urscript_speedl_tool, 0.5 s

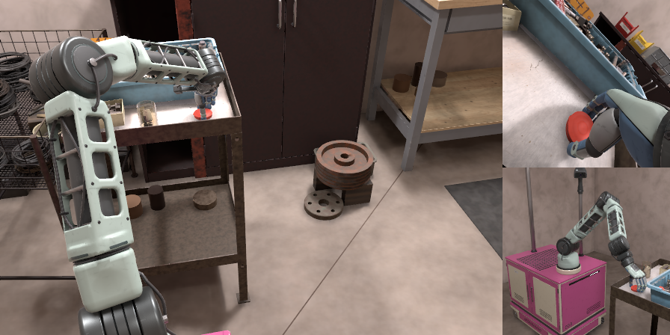R -157 736 1228, 0 100 1, -19 -1 98, 50, tips 13 6 104, 17 68 105, 3 68 106, -10 61 102, -23 63 91. Camera 750, -1 61 79, 100 2 0

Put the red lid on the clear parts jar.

speedl(in_tool([0.049, -0.013, -0.161, 0.00, 0.01, 0.16]), a=5)
rq_move(145)
set_thumb([-0.001, 0.010, -0.002])
set_index([0.000, -0.006, -0.001])
set_middle([0.000, -0.004, -0.001])
set_ring([0.000, 0.000, 0.000])
set_little([0.000, 0.000, 0.000])
